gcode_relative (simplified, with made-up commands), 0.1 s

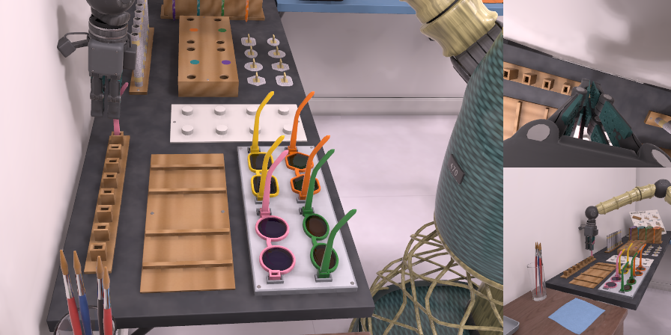R 852 -127 86, 13 0 -99, -1 -100 0, 4. Camera 695 738 640, -11 -77 -63, -99 9 6

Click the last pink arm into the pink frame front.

G91 G1 X-0.9 Y0.7 Z10.8 A0.0 B0.0 C0.0 S0.0
